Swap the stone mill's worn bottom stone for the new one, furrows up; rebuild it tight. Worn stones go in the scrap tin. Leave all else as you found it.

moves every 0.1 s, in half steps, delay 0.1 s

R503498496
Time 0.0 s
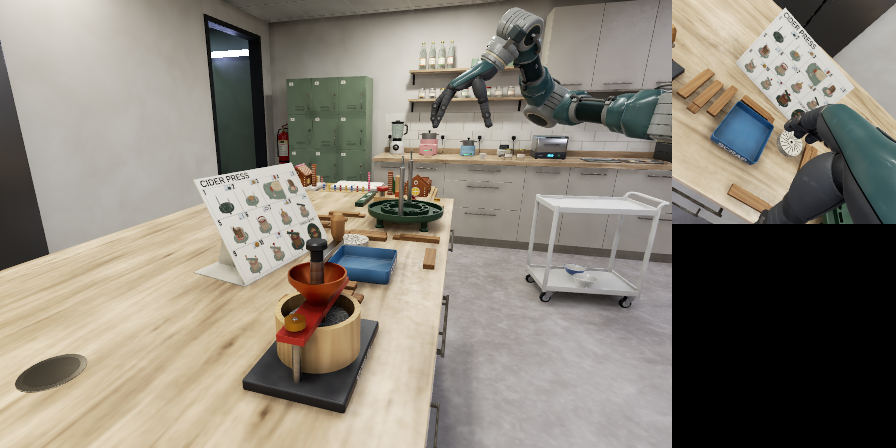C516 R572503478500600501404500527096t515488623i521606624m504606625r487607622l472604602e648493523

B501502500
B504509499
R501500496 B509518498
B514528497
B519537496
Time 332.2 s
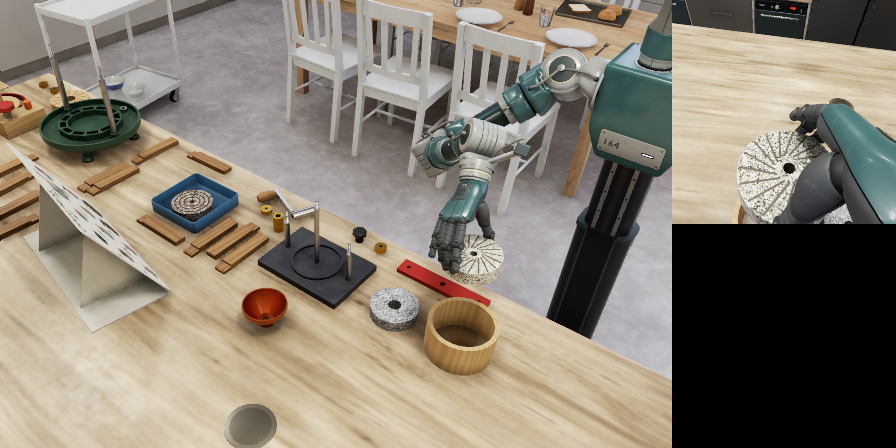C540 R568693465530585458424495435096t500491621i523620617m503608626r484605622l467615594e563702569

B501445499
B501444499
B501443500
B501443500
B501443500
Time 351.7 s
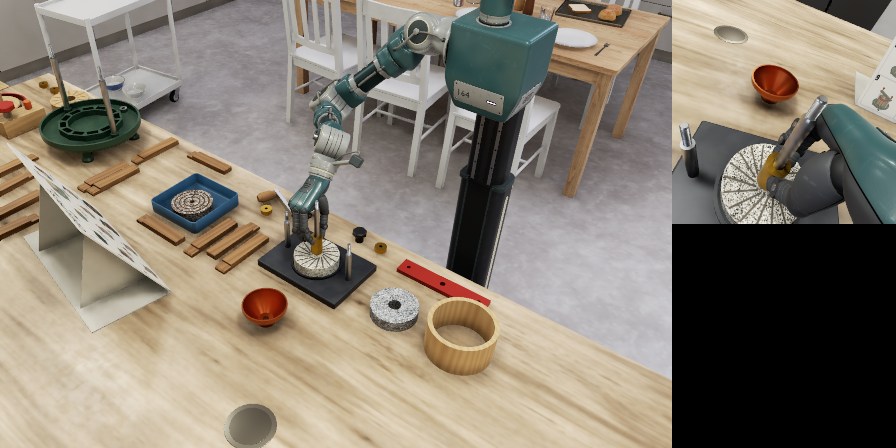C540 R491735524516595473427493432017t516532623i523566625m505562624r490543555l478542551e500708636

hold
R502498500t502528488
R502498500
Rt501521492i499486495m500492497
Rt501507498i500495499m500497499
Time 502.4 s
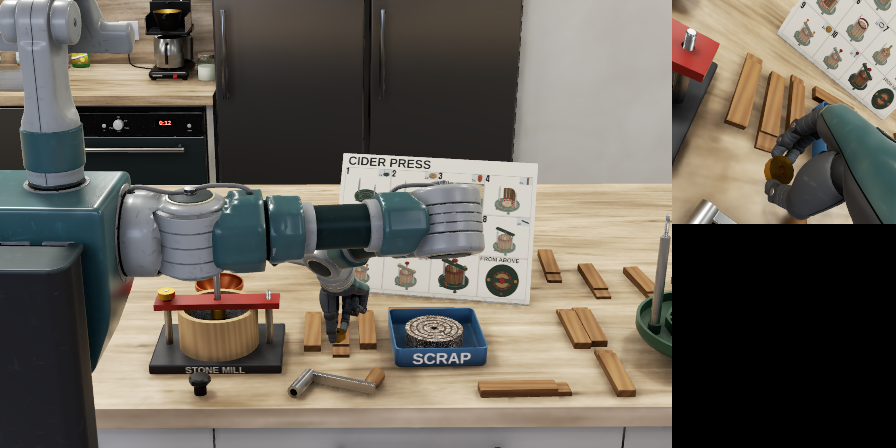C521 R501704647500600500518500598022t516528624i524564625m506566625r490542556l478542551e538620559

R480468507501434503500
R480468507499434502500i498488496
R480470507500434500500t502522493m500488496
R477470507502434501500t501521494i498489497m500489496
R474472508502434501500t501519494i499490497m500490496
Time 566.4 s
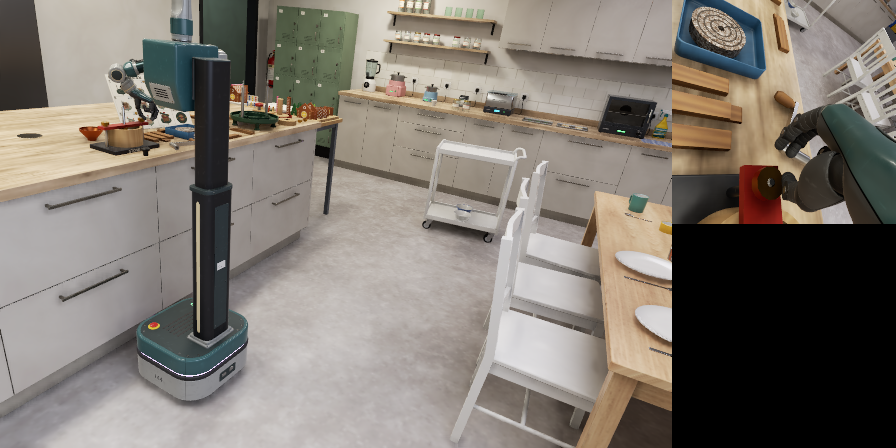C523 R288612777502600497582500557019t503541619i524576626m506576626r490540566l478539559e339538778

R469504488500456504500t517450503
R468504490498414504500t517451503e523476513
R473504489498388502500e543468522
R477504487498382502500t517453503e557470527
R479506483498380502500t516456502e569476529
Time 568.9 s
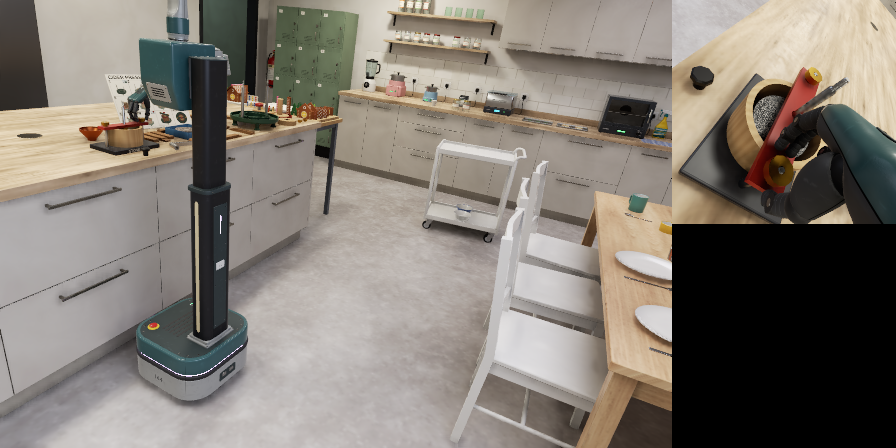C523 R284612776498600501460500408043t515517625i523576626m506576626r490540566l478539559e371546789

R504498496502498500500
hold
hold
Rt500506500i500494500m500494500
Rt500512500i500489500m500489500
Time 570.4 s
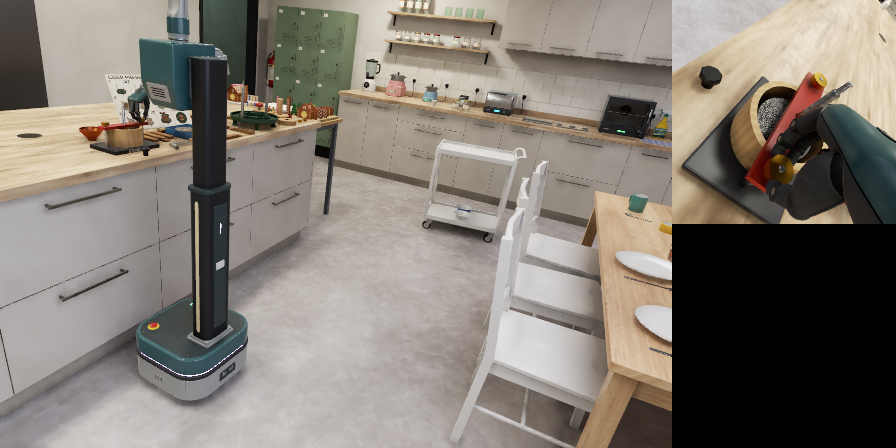C523 R284612776498600502462501407021t514528624i524564625m505565624r490540560l479541555e370547789

Rt503525491i498488496m501489496l500500498
R500500496502526500500t503519494i498491497m501492497r500501497l500500498
R500502496502570498500t502517496i499493498m500493498l500501498e554484509
R502500496502596498500t502515496m500495498
R502502496500592500500t505515496i498494498r499501499e554468507
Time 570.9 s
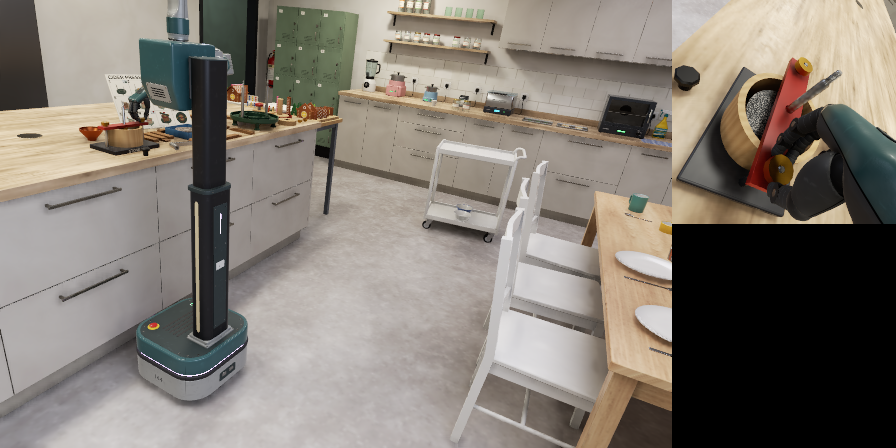C523 R284612777499600503437502422022t511527624i524565625m506565625r491541557l479541552e374545790

R500502496502582500500t509513497l500501499
R500502496502578498500t513516496i498493498m500492497r499501499
R502502494502574498500t516521494i498490497m499489496r500501499
R504502492500572500500t517524493i498488497e516498501
R505500488500570500500t518522493i498487496
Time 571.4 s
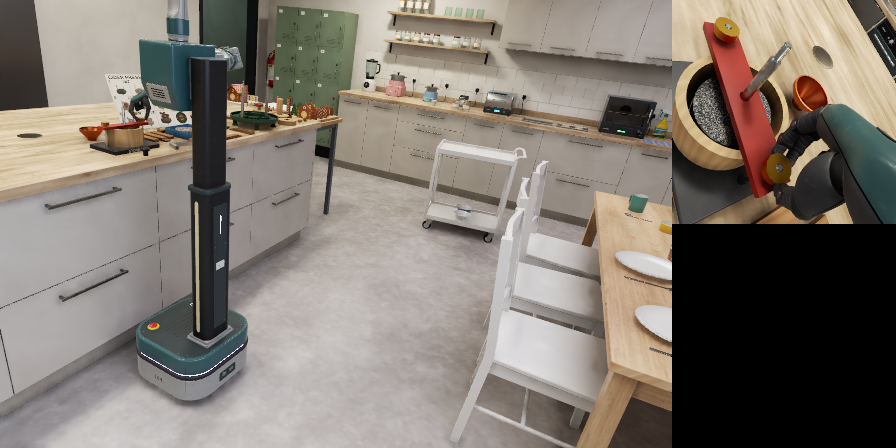C523 R284612777501600503402502480019t506530623i524565625m506562624r490542556l478542551e384538791

R505500488502574500500t519520494m500494498r500501500
R500500490502580498500t518518494i497489496
R500500494502586498500t517517495i497490497m500492497
R500502496502600498500t517516496i497491498
R500500496504612498500t518514496m500492497
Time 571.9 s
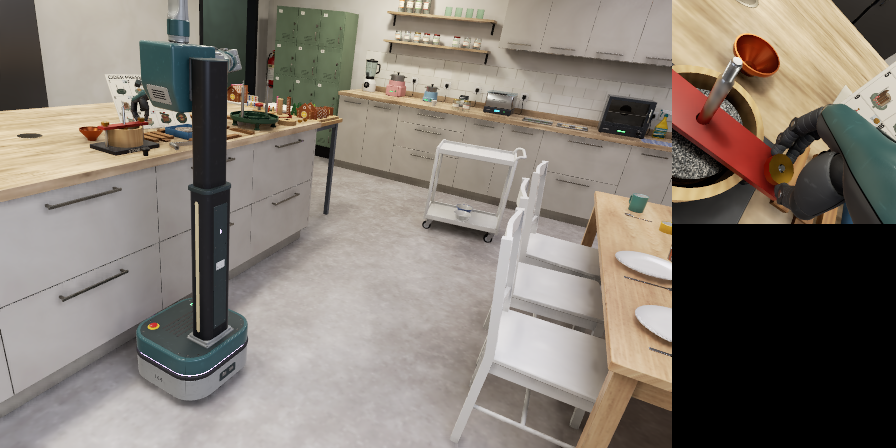C523 R284612777503600501410502544019t505530623i524566625m506564624r490543556l478542551e382540791

R497498488504620500500t517511497i498489497m500498499
R495498486504620498500t509507499i499493498m500499500
R491496488504620498500t508505499i500494498m500502501e391520473
R490496492502620498500i500495499e401518469
R492496492502620498500t512503501m500499500e408510466
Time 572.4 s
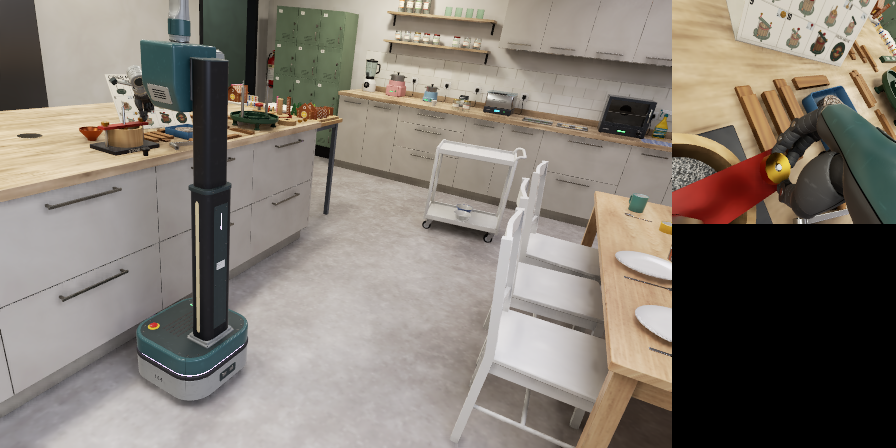C523 R285613776503600499492502600014t503534621i524565625m506562624r490543556l478542551e361545787

R492496492502620498500t513504501i499494499m500497500e412488464
R490496494502620498500t514503501e414460462
R494496498502612498500t509504500i499494499m500498500
R494494498502574500500t512500501r500500501l500499501e459466478
R494494498500532500500t513499502i499496499m500498499r500499502l501499502
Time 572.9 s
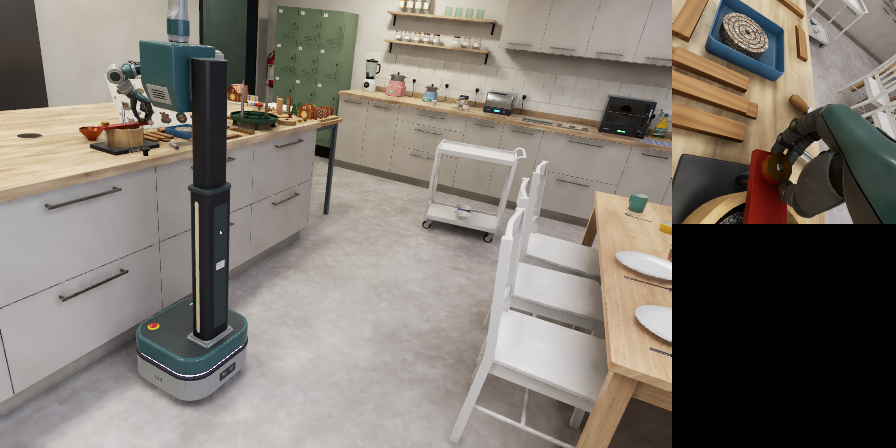C523 R284613775501600497580501559020t506531623i525566626m506566626r490543556l478542551e339541778

R498496498500508500500t507501501i499496499r500499503l501499503
Rt506502500i499497499r500498503l501499503
Rt504502500i499498499m500497499r500500502
Rt501501500i500499500m500499500r500500499l500500499
Rt500501500i500501500m500501500
Rt500499500i500501500m500502500
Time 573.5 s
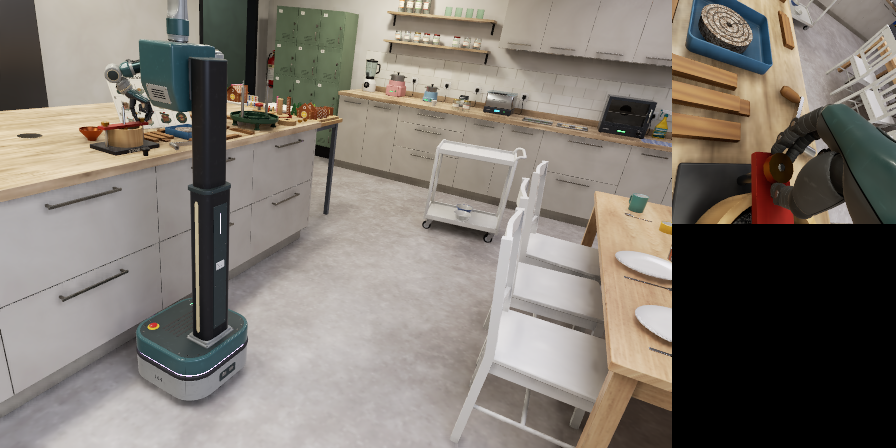C523 R284613775500600497582502557025t508528624i525567626m506568626r490542559l479541554e339539777

Rt501498500i500502500m500502500
Rt501497500i500503500m500502500r500501499
Rt502495500i500506500m500505500r500500501l500500501
R502498496t504492500i499508499m500507499r500498503
Rt505493500i499505499m500505499r500497504l500499502
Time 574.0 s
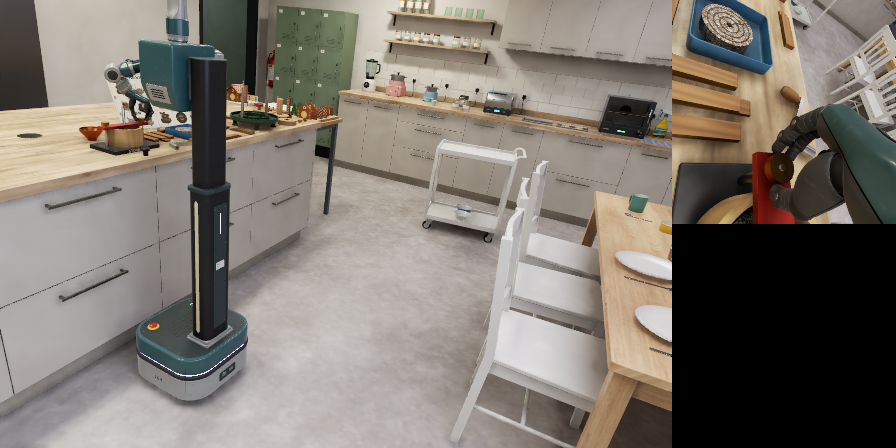C523 R283613775500600497582502557031t509525624i525571626m506571626r490542558l478541553e339539777

Rr500498504l501498503
Rt503498500r500500502l501498503
Rr500500502l501499503
Rr500500502l500500502
Rl500500502
Rr500500502
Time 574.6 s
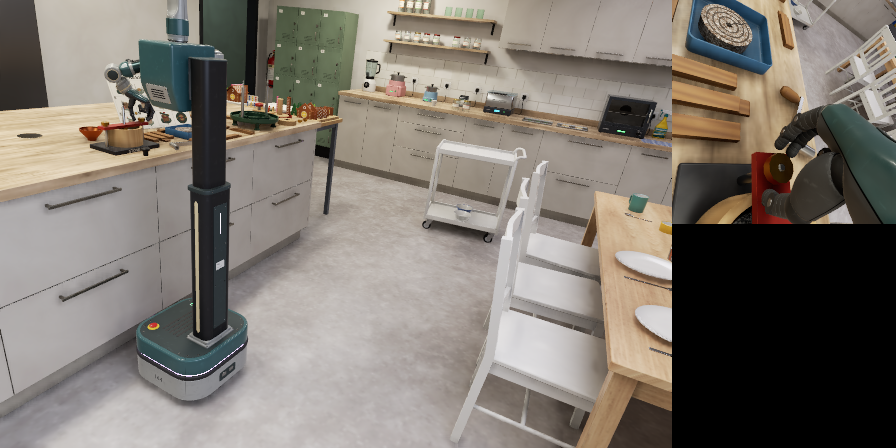C523 R284613775500600497582502557043t515518624i524576625m506576625r490540564l479539558e339539778

Rl500500502
Rr500501501
R500496496
R500486496
R502476498
R502472498e498470498
R502476496e494468496
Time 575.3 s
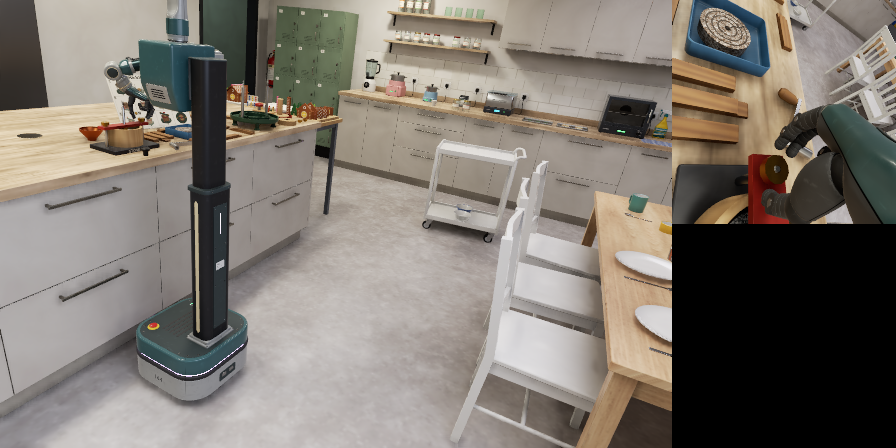C523 R284610776500600497582502557043t515518624i524576625m506576625r490540566l479539560e339538778

R500482496
hold
hold
hold
hold
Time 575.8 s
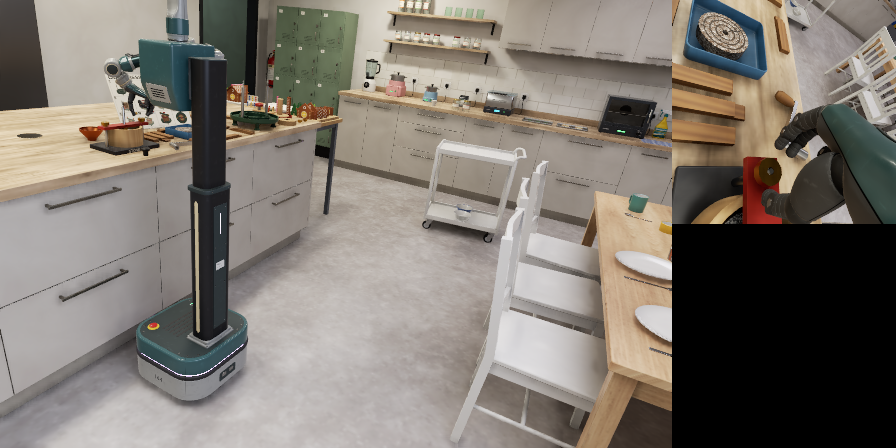C523 R284607775500600497582502557043t515518624i524576625m506576625r490540566l479539560e339533777

hold
Rt500494501i500509500m500503500r500500501
Rt499476500i499527496m500518499r499501515l500499505
Rt500458492i498540490m499535494r497522541l499507529
Rt500456484i497543483m498542488r495563546l494541545
Rt500468482i498529485m498535485r496588522l490579524
Rr500569498l490576497
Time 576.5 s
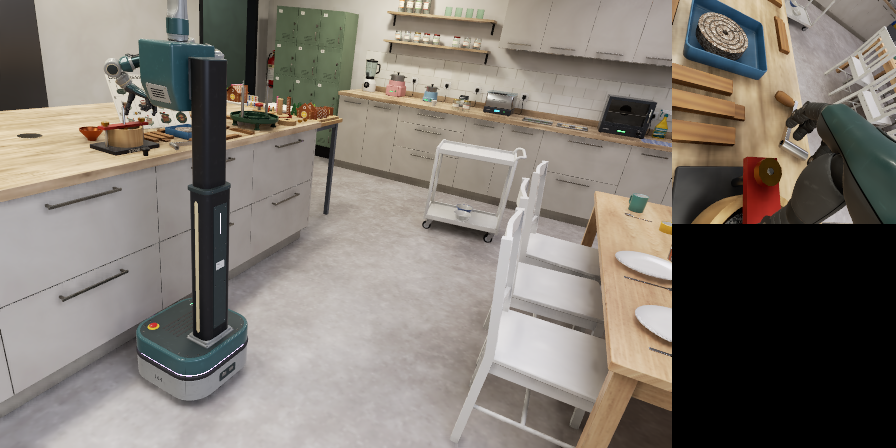C523 R284607775500600497582502557096t515474615i522621613m505615618r486577615l476558601e339533777

Rt501495494m500511493l496546481
Rt501499498r502510494l501515487
R498500496t501503503i500497503m500498503r501499502l503499501
R484504495500492500500t500509508i500492507m500490508r500491508e481492487
R464508494500482500500t500509509i500495505m500495504r500494505l500500501e467486476
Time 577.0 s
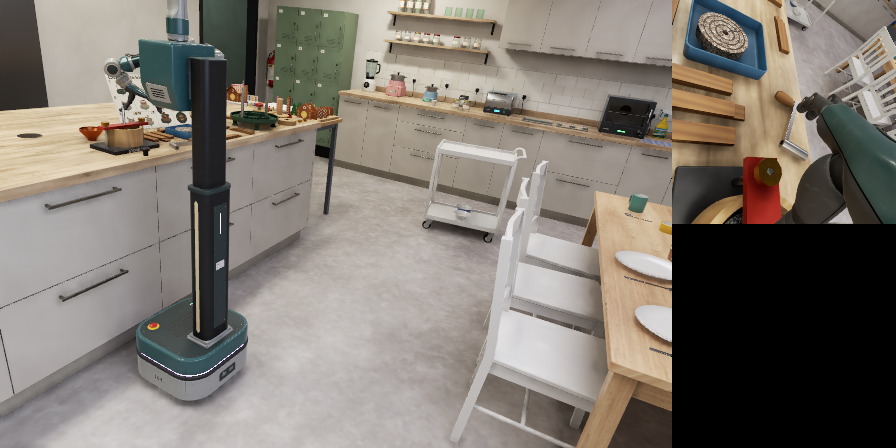C523 R284607775500600497582502557096t515464607i521629608m504630609r488630605l471620589e339533777

R438512493502464500500t500508505i500495502m500497500r500495504l500501499e454492466
R420518492502448500500t500498499i500497502m500498502l500499501e450504462
R414520492502436502500t500499499i500495504m500496504r500496503e452512464
R414520494500432502500t499500500i500498503e463516470
R418520492500430502500t500503501i500497502m500497502
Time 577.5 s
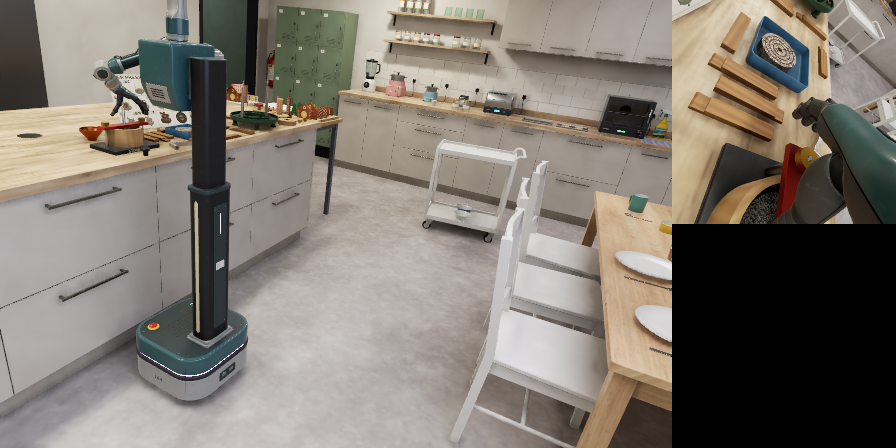C523 R268611774502600498558501581096t515471613i521621614m504622616r488621612l472616593e328532769

R420520492500430502500t500505502i500498501
R422520492502430504500t501516507i499489505m500493502
R420520492500430504500t500501501i500499500m500499500
R418520492500430504500
R414520492500430502500i500505498e481518479
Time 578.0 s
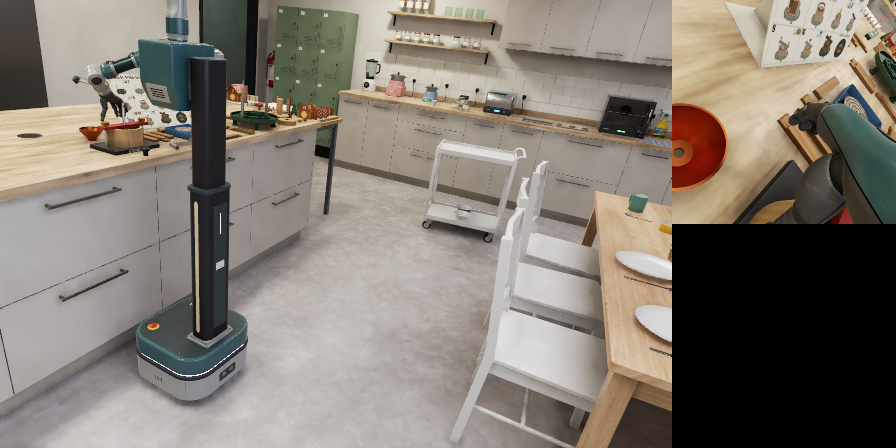C523 R247616773502600499501501600096t515483619i521613619m504615619r488619614l472616594e323536764

R414520492500434504500
R416520492500442504500
R434516493500458504500
R454510494500474502500
R478504497500488502500
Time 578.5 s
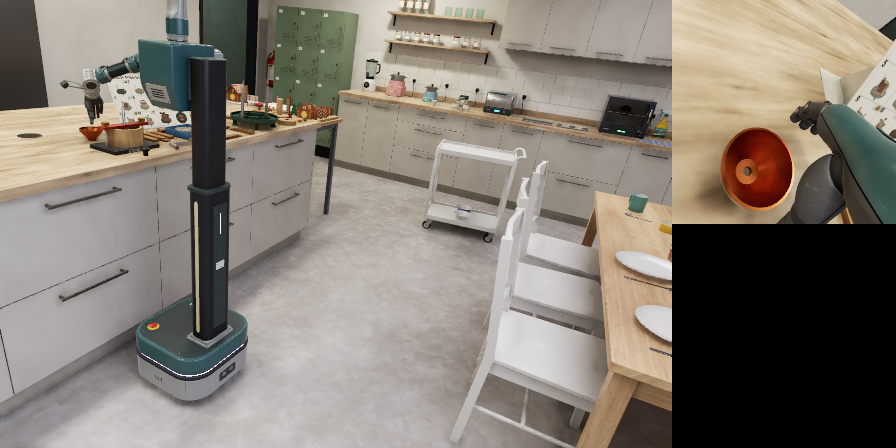C523 R227621772501600500451501587096t515476616i521618617m504618618r488619614l472616594e317542758

R494500498
hold
hold
hold
hold
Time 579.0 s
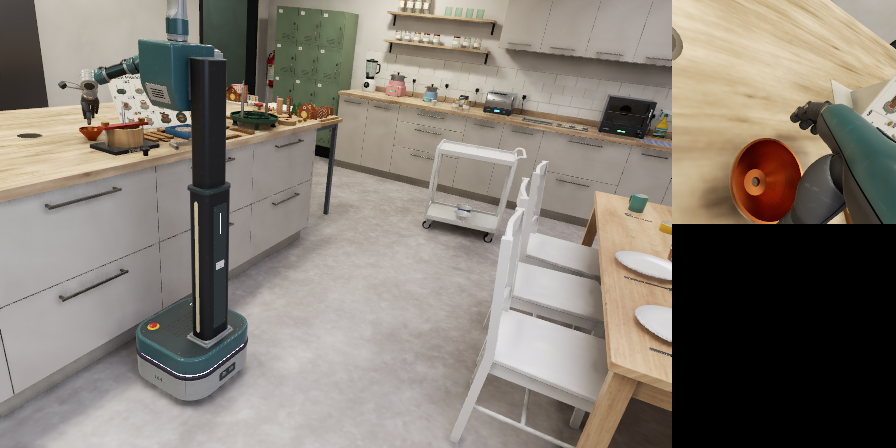C523 R224621772500600500447500585096t515476616i521618617m504618618r488619614l472616594e316544757

R502514498
R502530498
R502540498
R500538498
R500532496
R502526496
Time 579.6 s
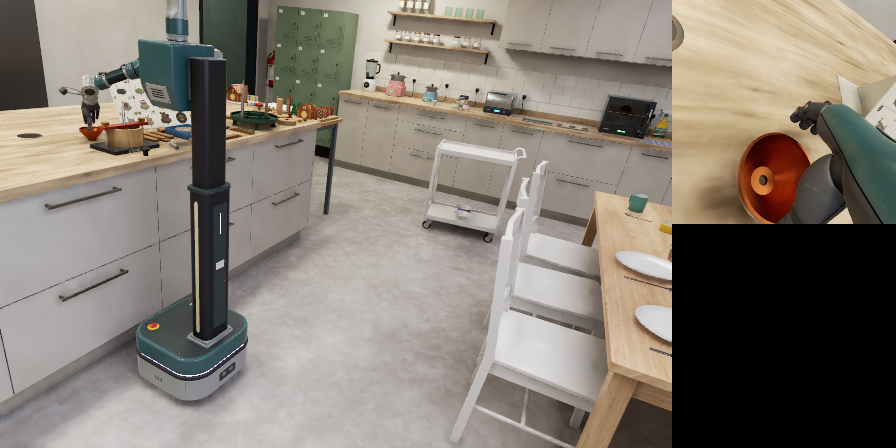C523 R224629772500600500447500585096t515476616i521618617m504618618r488619614l472616594e315549755

R502512496
hold
hold
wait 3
R504498498
hold
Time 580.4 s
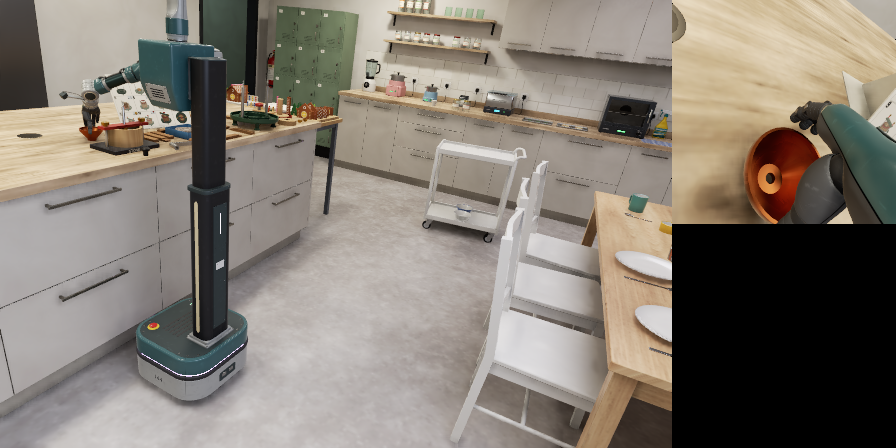C523 R224632772500600500447500585096t515476616i521618617m504618618r488619614l472616594e315551754

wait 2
Rt500501501i500497502m500498502r500498502l500497502
Rt500508505i500491505m500493505r500492505l500492506
Rt500512507i500488507m500489507r500488507l500489508
Ri500488506m500488506r500488506l500489507
Ri500488504m500488503r500489503l500490506
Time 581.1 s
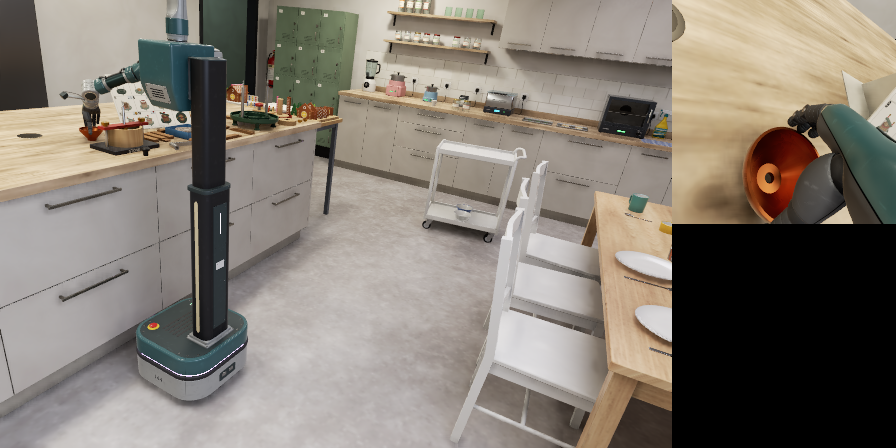C523 R224632772500600500447500585096t515482620i521611622m504612622r488612619l472608599e315551754

Rt500508502i500489502m500488501r500489501
Rt500503501i500502500m500498500r500494500l500498502
Rt500516504i500499501m500499500
Rt501530505i500490503m500496501
Rt501540504i499478505m500491501
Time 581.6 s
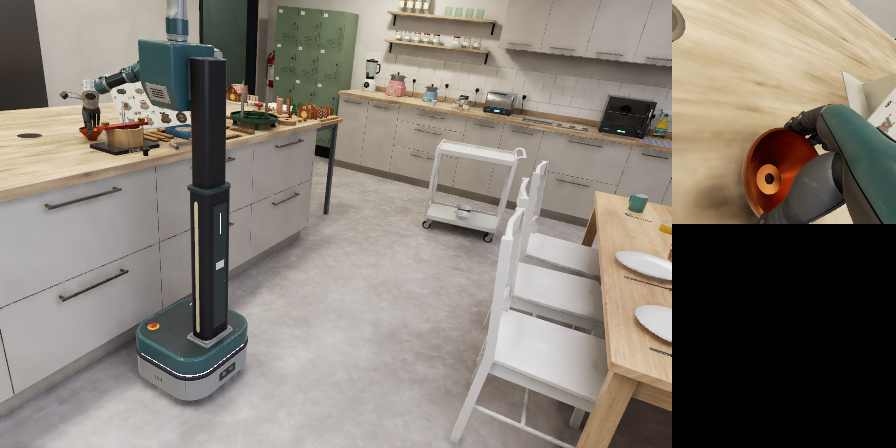C523 R224632772500600500447500585096t515488623i521606624m504601625r488599622l472599605e315551754

Rr500494501
Rt501539503i499477505m500487500r500493501l500499500
hold
hold
Rt500520504i500489503m500494500r500498500
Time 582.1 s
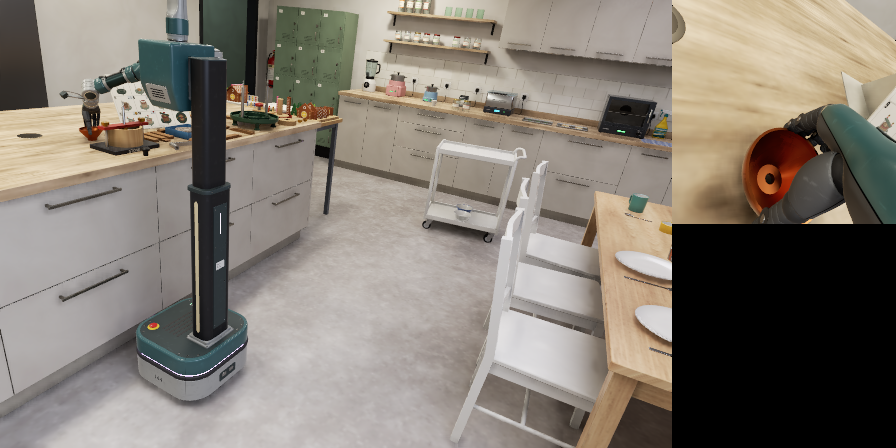C523 R224632772500600500447500585096t515491624i521604625m504600626r487598622l473595607e315551754

Rt500501500i500501500m500501500r500501500
Rt500501500i500502499m500502500l499504498
R502502496t500501500i500502499m500502500r500502500l499505498
Rt500499500i500502499m500503500r500503500l499506497e494498492
Ri500503499m500503500r500504500l499506497
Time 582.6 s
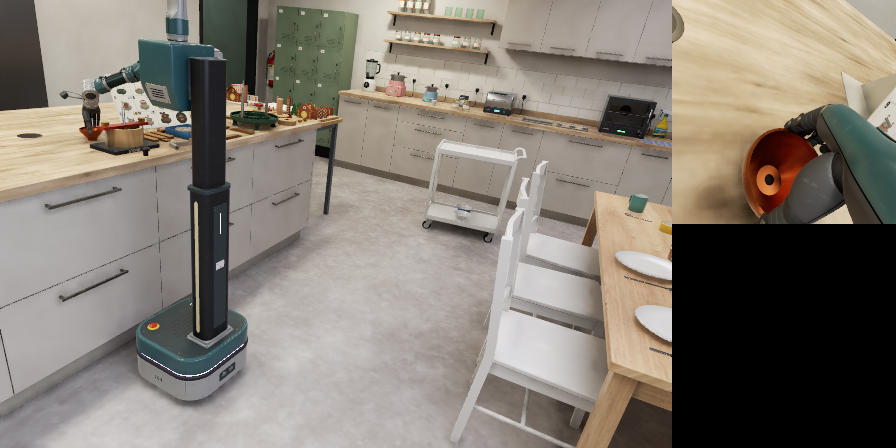C523 R224632773500600500447500585096t515488623i521606624m504602626r487600622l472596607e315551754

Rt500495498i500510495m500507498r500510498l500508496
Rt501495497i500511494l500509495
Rt501497498i500505496m500505498
Rt500499499i500500499r501503499
Rt500501500i500496501m500501499l499504497
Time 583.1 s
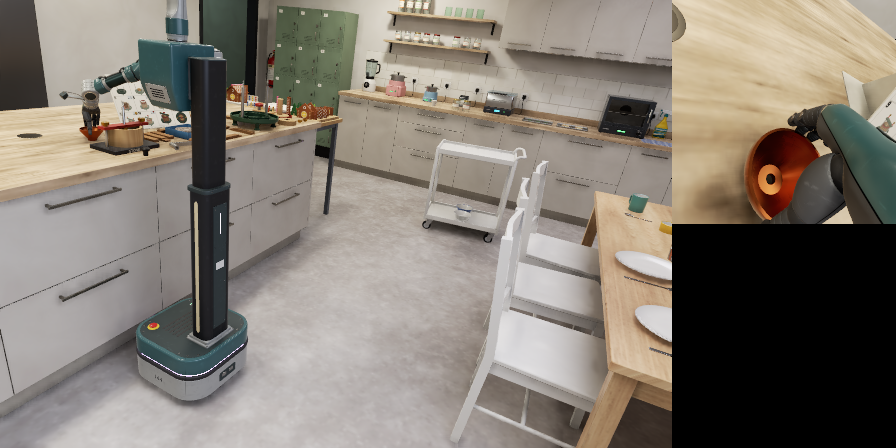C523 R224632772500600500447500585096t515483620i521613621m504610624r487610620l473604602e315550754

hold
Rl499504497
hold
R502496498
R502494496
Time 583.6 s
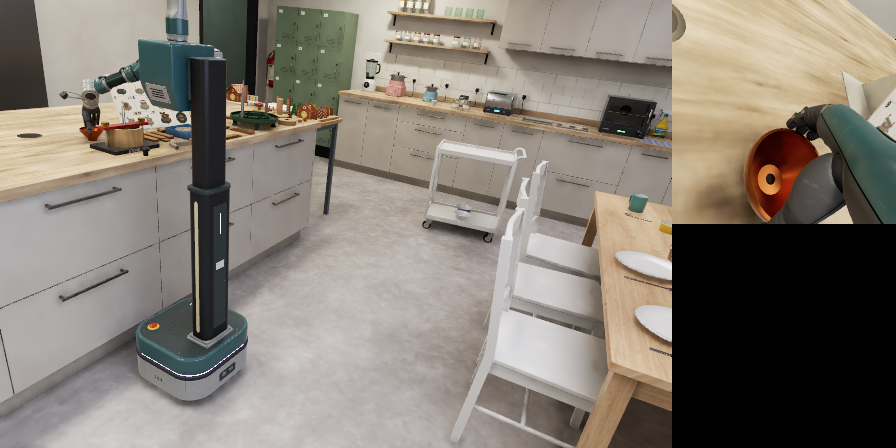C523 R224632772500600500447500585096t515484620i521610622m504610623r488611620l472605601e315550754

R502492496l499504497
hold
hold
hold
Rt500501501i500498501m500497501r500496502l500496502
Rt500506503i500493503m500492502r500491502l500492504
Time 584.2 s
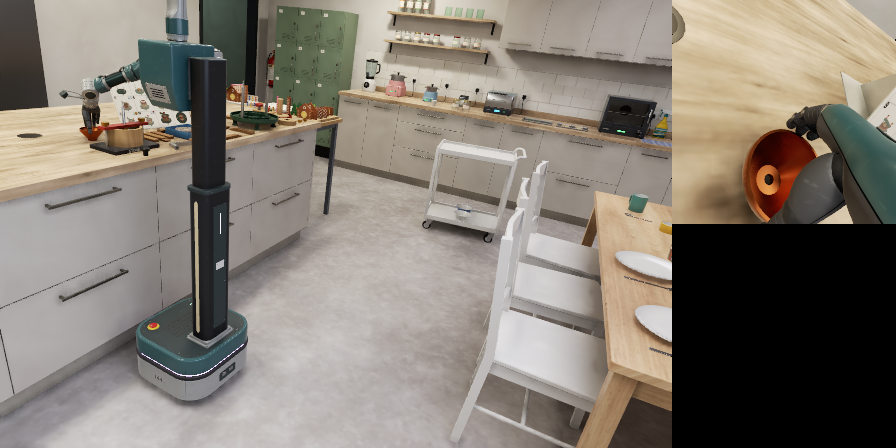C523 R224631772500600500447500585096t515484620i521610622m504610623r488611620l472606601e315550754

Rt500510504i500489503m500488502r500487502l500490505
Rt500510503i500490502m500490501r500489501l500495502
Rt500508501i500492501r500495500
Rt500503501m500498501r499500500l499503499
Rt500518503i500489503m500495501r500498500
